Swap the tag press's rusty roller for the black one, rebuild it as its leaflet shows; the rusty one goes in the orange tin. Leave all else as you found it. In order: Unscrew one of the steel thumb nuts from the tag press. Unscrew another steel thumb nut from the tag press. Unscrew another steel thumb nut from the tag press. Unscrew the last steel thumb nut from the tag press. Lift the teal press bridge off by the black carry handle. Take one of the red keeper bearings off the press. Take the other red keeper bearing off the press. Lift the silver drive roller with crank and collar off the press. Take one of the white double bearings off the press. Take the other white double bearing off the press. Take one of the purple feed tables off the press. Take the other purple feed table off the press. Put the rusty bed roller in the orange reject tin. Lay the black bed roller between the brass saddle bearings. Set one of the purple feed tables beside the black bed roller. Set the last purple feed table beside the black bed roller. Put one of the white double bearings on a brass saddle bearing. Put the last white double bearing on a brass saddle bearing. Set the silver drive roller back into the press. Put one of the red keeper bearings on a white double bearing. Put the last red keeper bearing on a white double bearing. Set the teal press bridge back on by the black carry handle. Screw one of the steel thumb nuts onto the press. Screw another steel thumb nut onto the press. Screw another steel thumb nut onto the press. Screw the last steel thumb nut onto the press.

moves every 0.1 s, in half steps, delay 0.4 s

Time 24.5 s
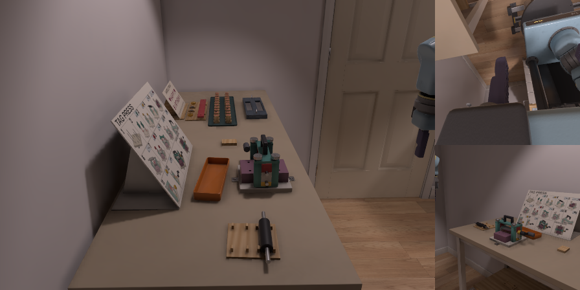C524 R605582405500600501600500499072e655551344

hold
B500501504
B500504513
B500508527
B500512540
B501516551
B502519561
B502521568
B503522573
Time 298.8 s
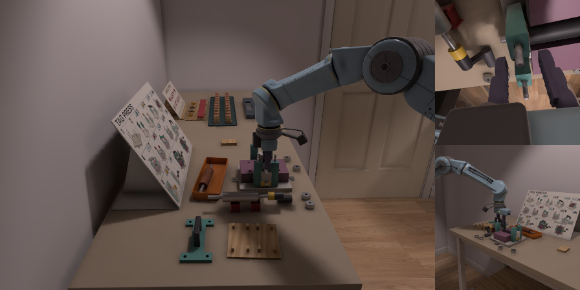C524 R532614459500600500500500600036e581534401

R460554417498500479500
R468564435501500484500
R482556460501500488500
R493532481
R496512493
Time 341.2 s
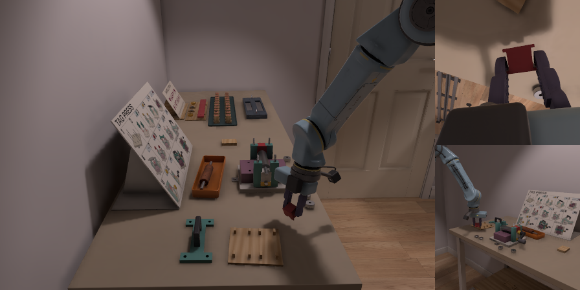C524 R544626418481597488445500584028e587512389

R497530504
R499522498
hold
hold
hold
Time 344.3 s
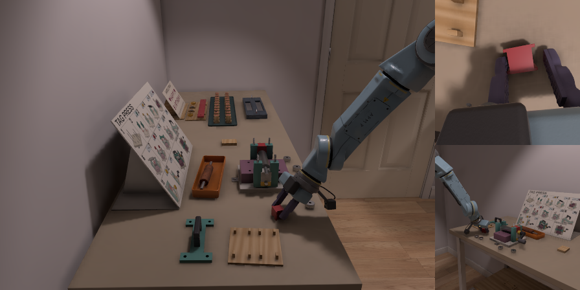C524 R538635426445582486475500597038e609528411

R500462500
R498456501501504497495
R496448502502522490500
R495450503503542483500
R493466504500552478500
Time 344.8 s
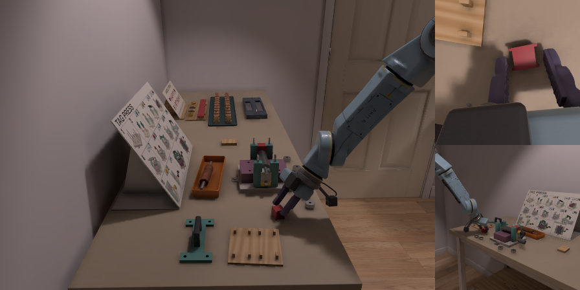C524 R538632425444582485475500597038e610526410

R493484504498556477500
R492492506498556477500e413474422
R494494505496554478500e415486426
R494500505491556478500e411498428
R493502504489560477500e411510432
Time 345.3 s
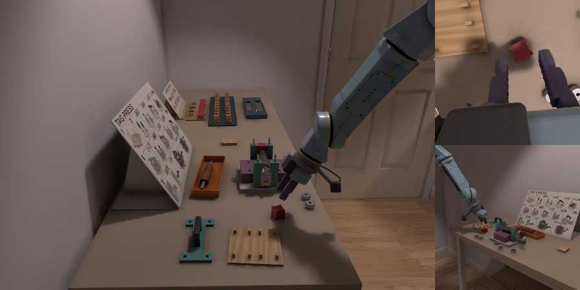C524 R537620426452588500501501600033e601511396

R493504504489562477500e409524431
R494510505481574476500e404544436
R491516504474586475500e407566454
R488526503473582477500
R492532502478564486500
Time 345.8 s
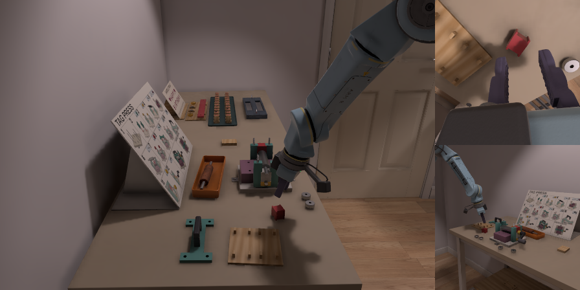C524 R535618427477596514558502582033e579508377

R496524502486538494500
hold
R499500498499502498500
hold
R500502500
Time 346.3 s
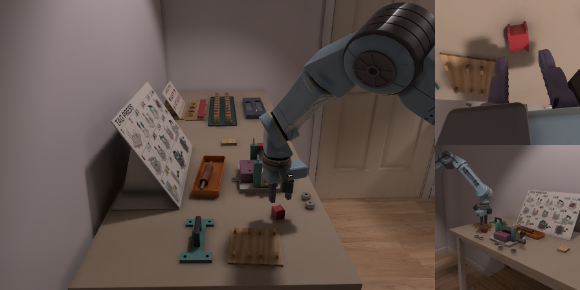C524 R533623428499600502595501531033e558523368

hold
hold
R499512503500498500500
R497526504
R497536504500498500500
R500538500
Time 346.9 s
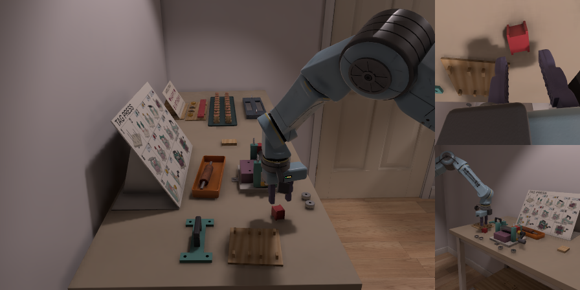C524 R533624428500600500597500525033e557525368

R505526502
R508512503
R505502502
hold
hold
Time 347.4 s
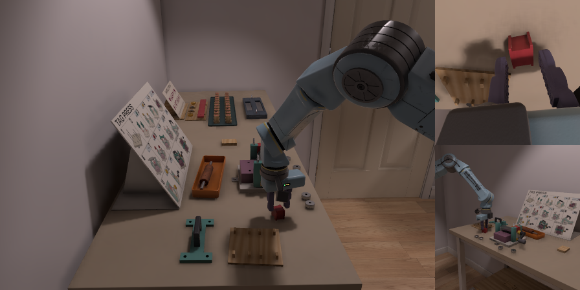C524 R532631429500600500596500527033e556529370

R500500500500500500466
hold
hold
hold
hold
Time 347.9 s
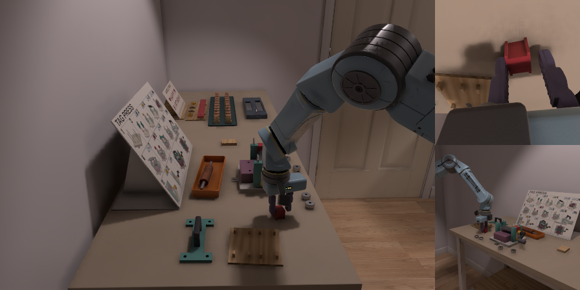C524 R533632429500600500596500527033e556530371

hold
hold
hold
R500488500
R499474503501498502500
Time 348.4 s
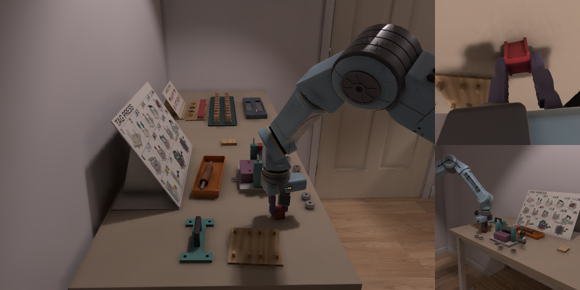C524 R533632429500600500596500527024e556530371

R500450513501484502500
R501432529500466500500
R498424550500442500500
R497426566500422500500
R497430577498410501500e542500555
R498438579499406503500e540512559
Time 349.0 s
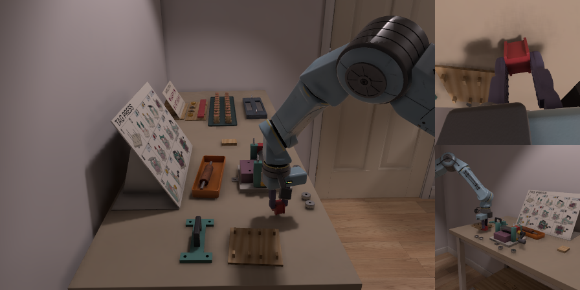C524 R533626430500600500595500531023e558526371

R497448577501408502500
R499456572501416502500
R499472552501436502500
R499490534501458502500
R499510516501480502500
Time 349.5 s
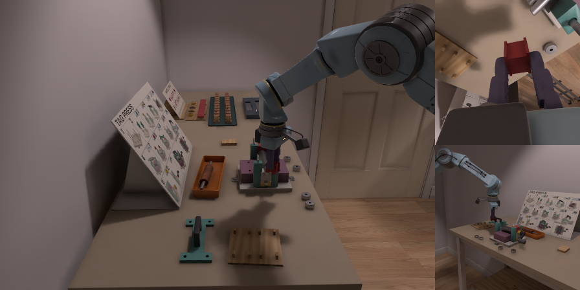C524 R533607448500600500550500587023e569524383

R501526506500492500500
R500530500
R499524498
R499514498
hold
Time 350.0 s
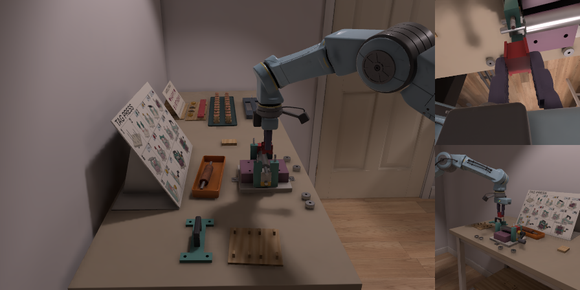C524 R532601460500600500501500600023e574530393

hold
hold
hold
R500504500
R500506500
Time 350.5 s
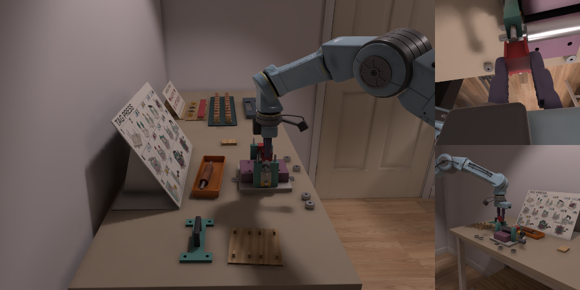C524 R532606460500600500500500600023e573532394

R500510500
R500510500
R501510502500502500500
R501510502
R500512500
R500512500
R500512500
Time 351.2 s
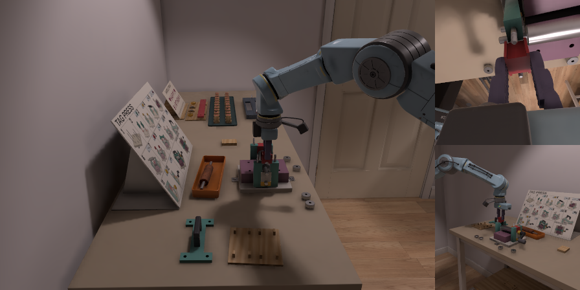C524 R532608460500600500500500600023e573533394

R500510500
R502512499
R502512499
R500512500
R500512500
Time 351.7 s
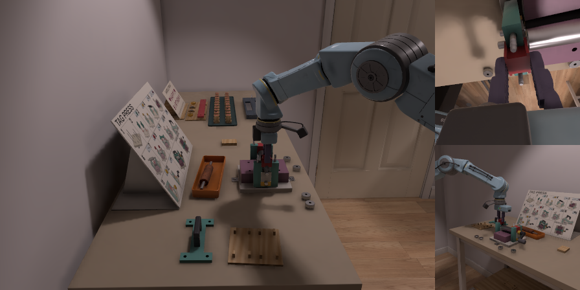C524 R532611460500600500501500600023e573534395

R502512499
R502508499
hold
hold
R500500500
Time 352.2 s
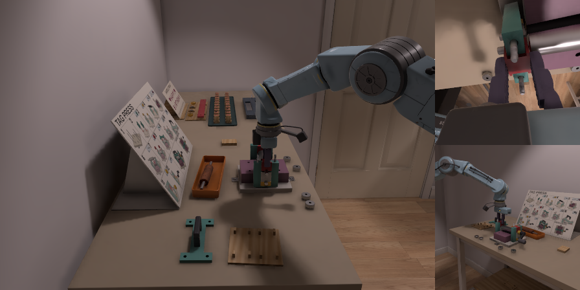C524 R532614460500600500500500600023e572536395

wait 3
R500500500500500500510
R500502500500500500509
R501504502
hold
hold
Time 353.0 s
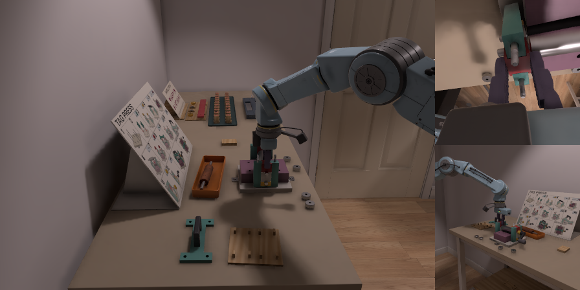C524 R532615460500600500500500600023e572536396

R500500500
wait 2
R501498497
R501494493
R499478494
R496460497500498500490
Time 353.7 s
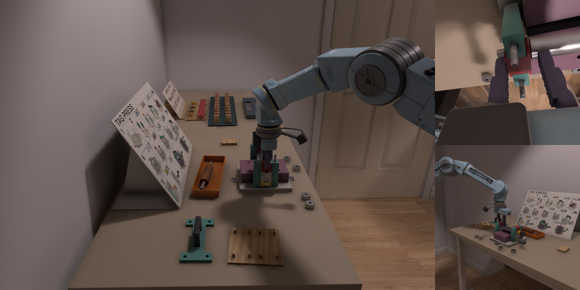C524 R532616460500600500500500600033e572536396

R490448494500490500500
R480446481499478498500
R457462461501458493500
R436478447503438492500
R424498435503426492500
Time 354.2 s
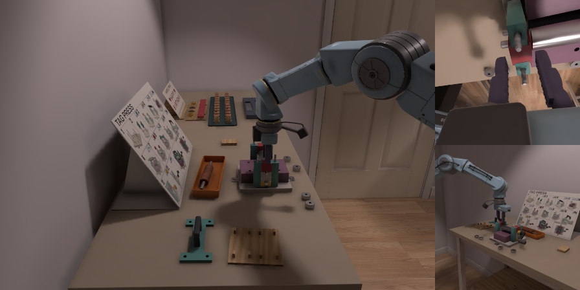C524 R532611459500600500500500600030e573533394

R425512432505422491500
R423524433507422492500
R422530431508422494500
R426536436508426494500
R426542436509426496500
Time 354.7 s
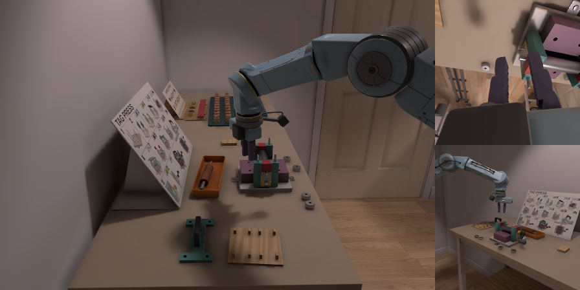C524 R517603446506600503450500587023e568530387

R430544439508430498500
R438544446508438498500
R451542459506454499500
R467536474504470500500
R486520489503486501500
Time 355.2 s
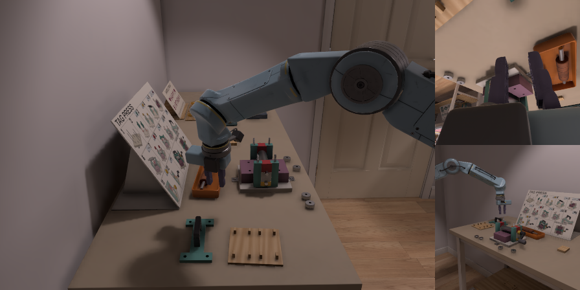C524 R497612428505599516405500532023e557534378

R496506497501496502500
hold
hold
R500500478
R500498455
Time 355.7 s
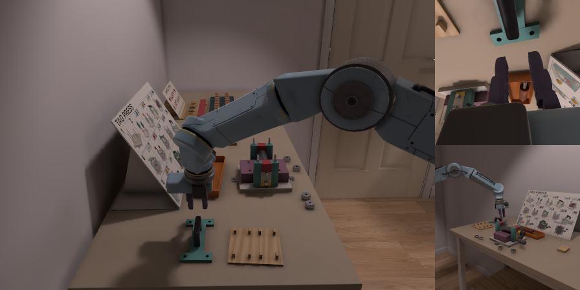C524 R487621420501598521400500501023e552539373

R500500446
R500508453e494482470
R499520471e490498480
R499530489
R502534499
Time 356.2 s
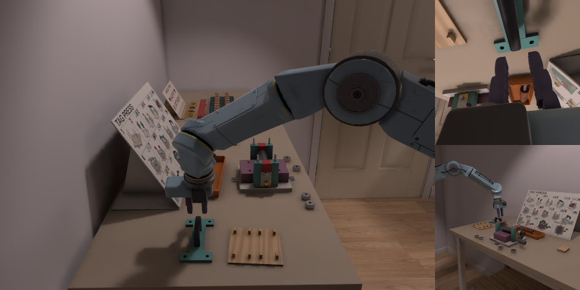C524 R487621414500598521400500501023e552536371

R500530500
R496518500
R492510502
hold
hold
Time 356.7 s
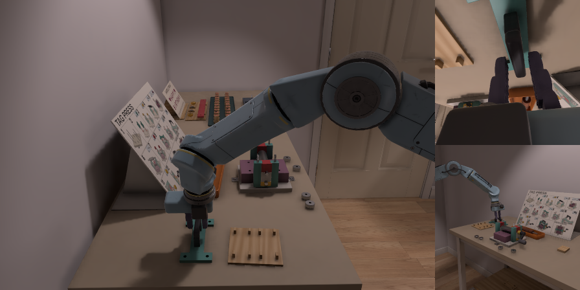C524 R487627409500598521400500501023e550536367

hold
R500500500500500500477
hold
hold
hold
hold
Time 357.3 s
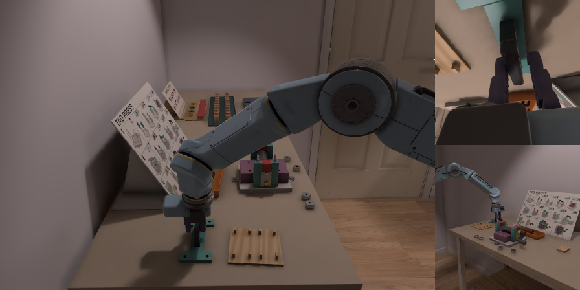C524 R486629409500598521400500501023e549539367

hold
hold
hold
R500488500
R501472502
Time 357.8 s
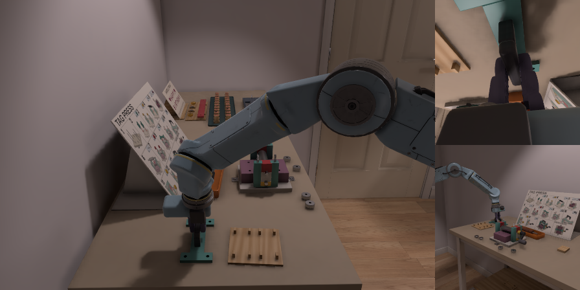C524 R486629409500598521400500501012e549539367

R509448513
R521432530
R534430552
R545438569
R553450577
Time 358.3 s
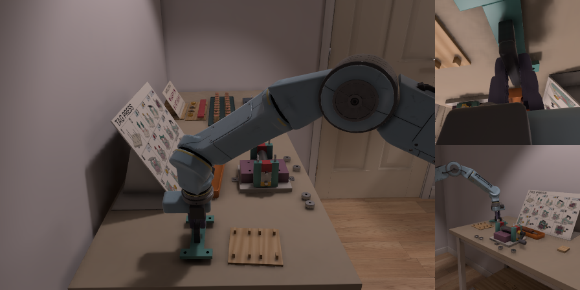C524 R486625409500598521400500501013e550537367

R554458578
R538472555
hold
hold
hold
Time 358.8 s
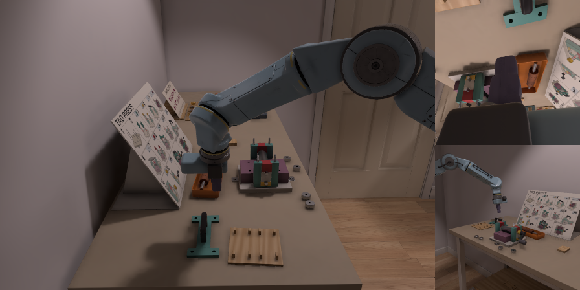C524 R496610424500598521400500501000e559527374

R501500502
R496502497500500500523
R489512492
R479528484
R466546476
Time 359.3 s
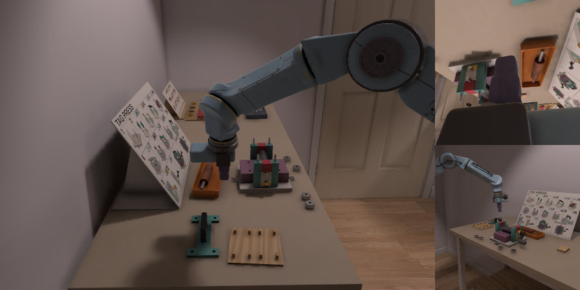C524 R501606431500598521400500501000e562526377

R461554475
R467554478500498500500
R478540486
R489522492
hold
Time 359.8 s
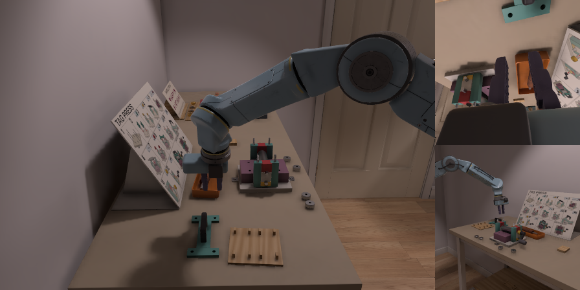C524 R495614427500598521400500501023e559530376

hold
hold
R500498478
R499498456
R498500445
R499508452
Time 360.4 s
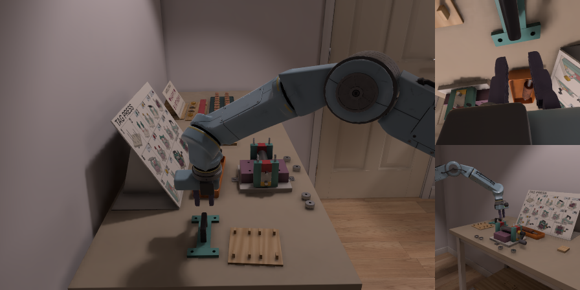C524 R491621424500598521400500500023e554537375

R499520471
R499530489
R502536499
R500530500
R496518500
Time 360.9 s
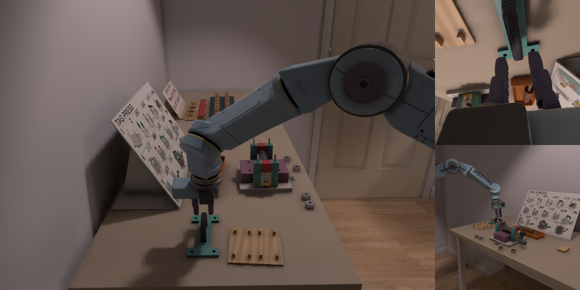C524 R491622414500598521400500500023e554532370

R492510502
hold
hold
R500500500500500500477
hold
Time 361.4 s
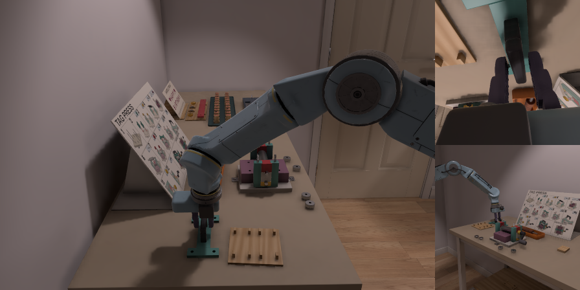C524 R490629413500598521400500500023e552536370

hold
hold
hold
hold
hold
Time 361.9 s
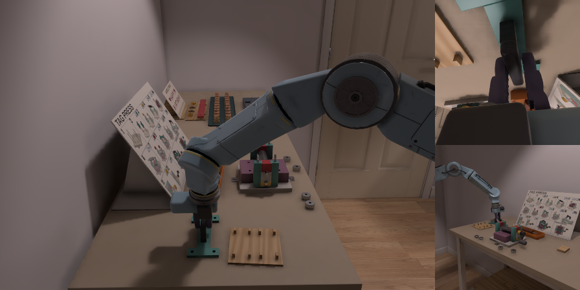C524 R490629413500598521400500500013e551537370

hold
R500490500
R504474503
R511446517
R521424534
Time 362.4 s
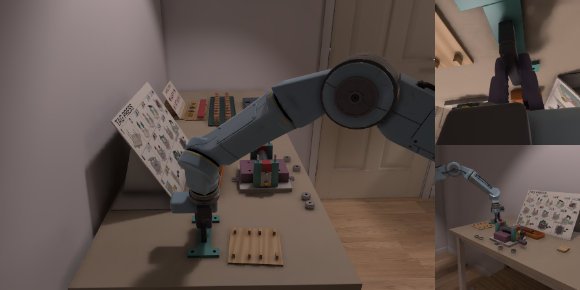C524 R490629413500598521400500500012e551537370

R537422558
R549434572
R555444585
R558452587
R559462589
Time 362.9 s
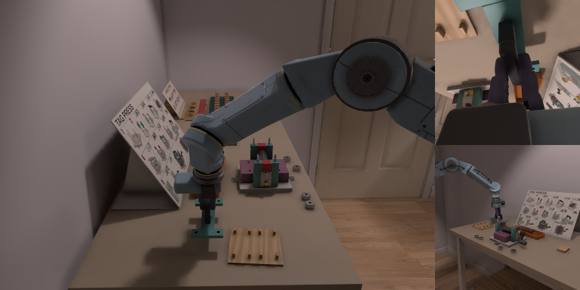C524 R493617418500598521400500500012e555531372

R560464591
R560468591
R560472591
R562478594
R563480596
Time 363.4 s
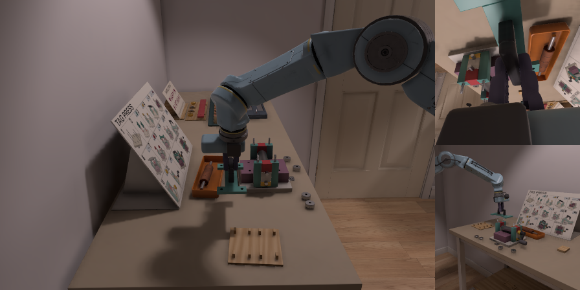C524 R509603441500598521400500500012e567525382

R563486592
R557490586
R544500567
R527510542501500502500
R514508520
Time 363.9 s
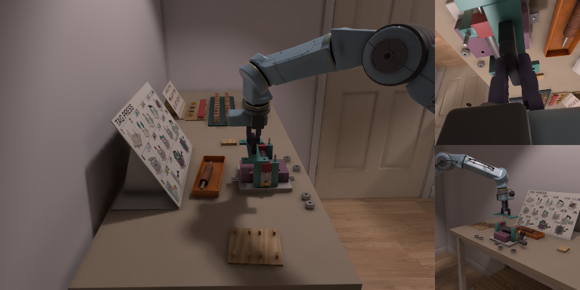C524 R526597466500598521400500500012e577529395

hold
hold
hold
hold
hold
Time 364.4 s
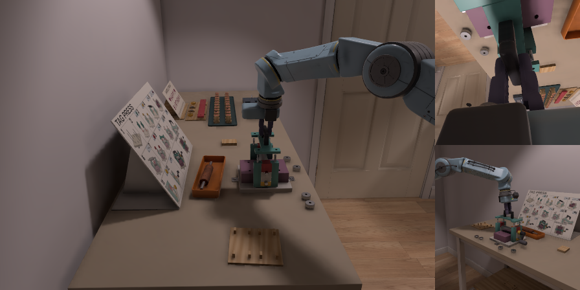C524 R534598479500598521400500500012e582537404

R498502501
R498506501
R499508498
R499510498
R500510500
R500510500
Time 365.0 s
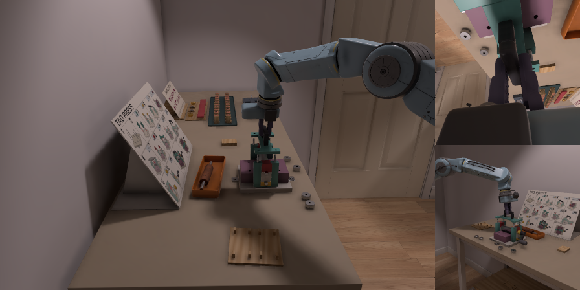C524 R534598479500598521400500500012e582537404

R500510500
R500510500
R500510500
R500510500
R500510500
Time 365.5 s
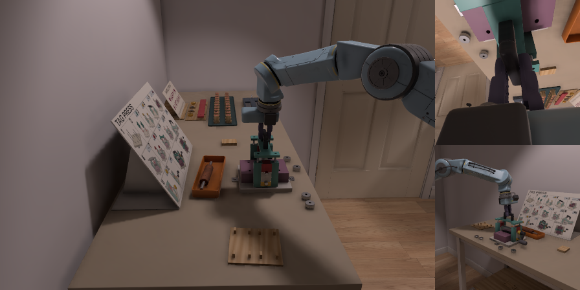C524 R534601479500598521400500500012e582538404

R500510500
R500512500
hold
hold
hold
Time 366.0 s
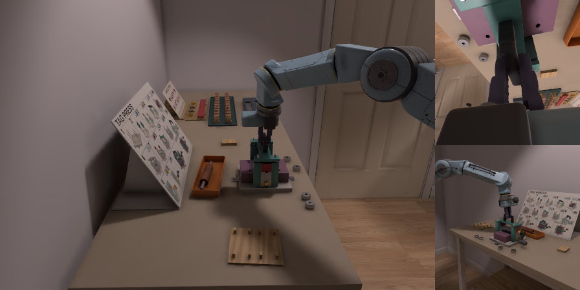C524 R534604479500598521400500500012e582539404

R500502500500500500510
hold
hold
hold
R500500500
hold
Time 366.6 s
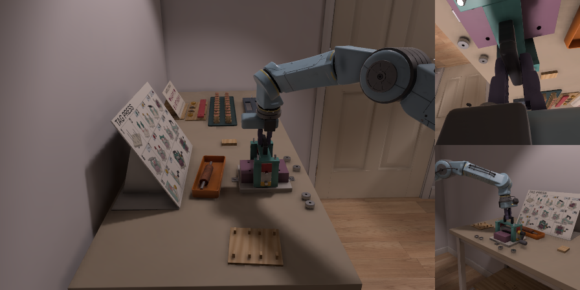C524 R534605479500598521400500500018e581540404

hold
R504498500
R507496501
R504486500
R500476500
R500466500
R502462499500504500512
R506466495497522499500
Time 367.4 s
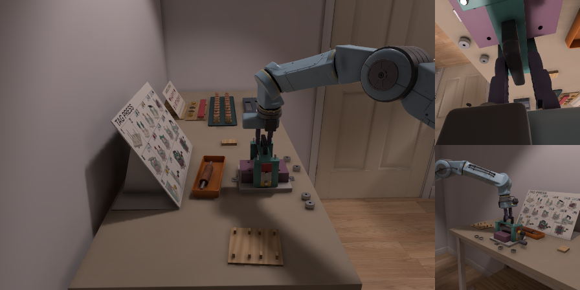C524 R535605479500598521400500500022e582539404

R509472487496544500500
R515488477496570500500
R523504469494594501500
R526516467492606502500e481496485
R524522468495608503500
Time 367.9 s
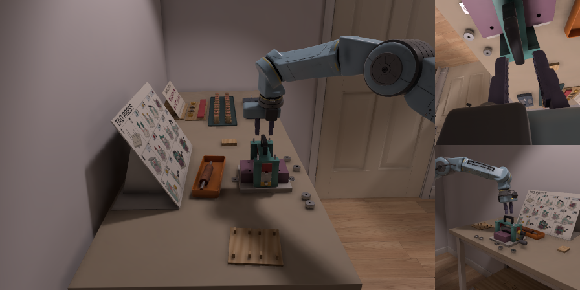C524 R536596479501598520400500507033e582536403

R523526464495608504500
R524528464495606504500
R524532468498604505500
R522536467500606504500
R524538466500608504500
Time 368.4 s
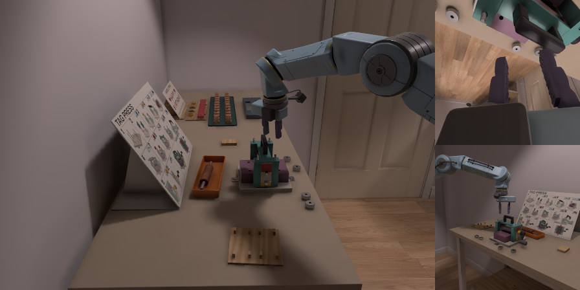C524 R541597472511599510432500573034e578534399

R523538469503604505500
R522542467504606505500
R524546466504608503500e475490472
R524554468505606502500
R522558472507598501500
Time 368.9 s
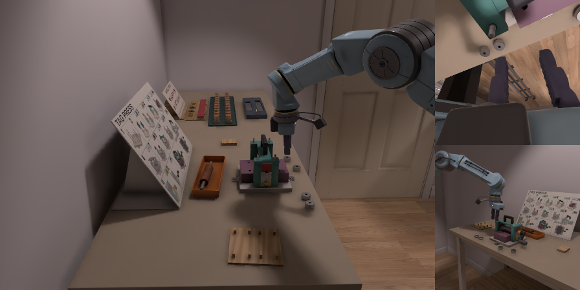C524 R548607462508600497536500593034e578528395

R518556478504576500500
R511550486502548499500
R505530493502522499500
R503510496500506500500
hold
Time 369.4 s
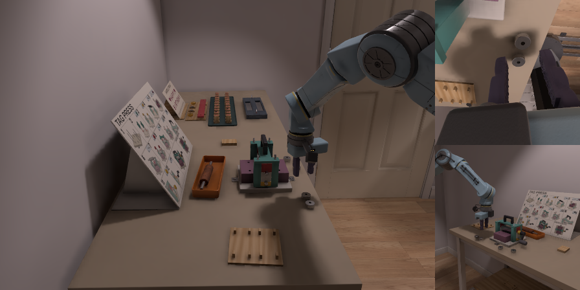C524 R554621453500600499598500522034e571526388

R500500500500500500500
hold
hold
R500510500
R499522498
